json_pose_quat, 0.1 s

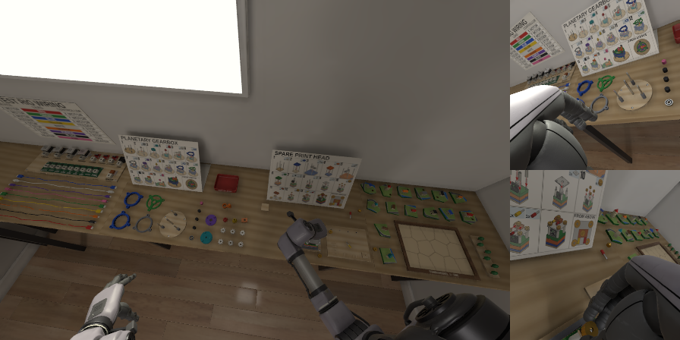R 289 -352 106, -1 1 -100, -9 -100 -1, 14, tips 14 32 124, 22 61 126, 5 60 125, -12 43 55, -28 40 50. L 369 320 271, 0 0 -100, -100 0 0, 96, tips 15 12 123, 26 -105 124, 5 -106 125, -16 -106 122, -40 -102 103. Base. Head -28 58. Camera 221 -32 961, 47 -25 -85, -47 -88 0
{"right": {"position": [0.289, -0.352, 0.106], "rotation": [0.005, -0.999, 0.047, 0.003], "gripper": 0.014, "thumb": [0.014, 0.032, 0.124], "index": [0.022, 0.061, 0.126], "middle": [0.005, 0.060, 0.125], "ring": [-0.012, 0.043, 0.055], "little": [-0.028, 0.040, 0.050]}, "left": {"position": [0.369, 0.320, 0.271], "rotation": [0.000, 0.707, -0.707, 0.000], "gripper": 0.096, "thumb": [0.015, 0.012, 0.123], "index": [0.026, -0.105, 0.124], "middle": [0.005, -0.106, 0.125], "ring": [-0.016, -0.106, 0.122], "little": [-0.040, -0.102, 0.103]}, "base": [0.000, 0.000, 0.000], "head": [-0.488, 1.012]}

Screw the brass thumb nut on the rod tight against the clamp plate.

{"right": {"position": [0.288, -0.351, 0.107], "rotation": [0.002, -0.981, -0.196, 0.000], "gripper": 0.018, "thumb": [0.014, 0.029, 0.124], "index": [0.022, 0.064, 0.126], "middle": [0.005, 0.063, 0.125], "ring": [-0.012, 0.042, 0.056], "little": [-0.027, 0.040, 0.050]}}
